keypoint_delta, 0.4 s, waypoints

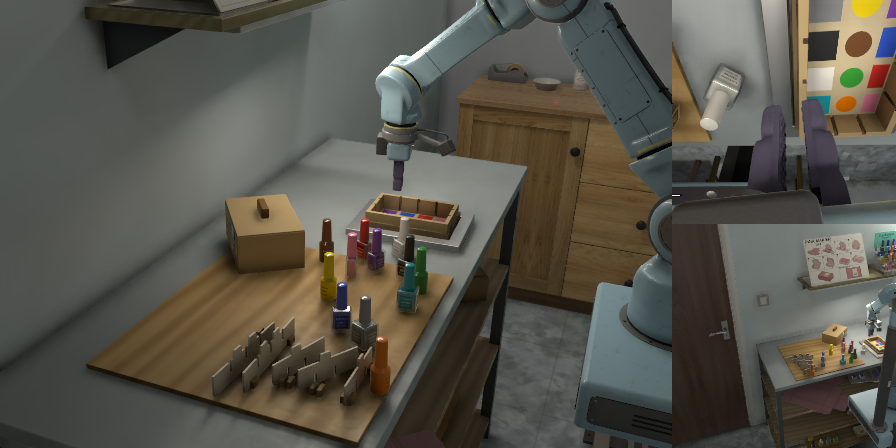R 129 514 1348, 0 100 0, 19 0 98, 12. Base. Camera 634, 1 41 91, 100 -2 0

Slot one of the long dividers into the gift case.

R424498358514501501488501501 B500500500
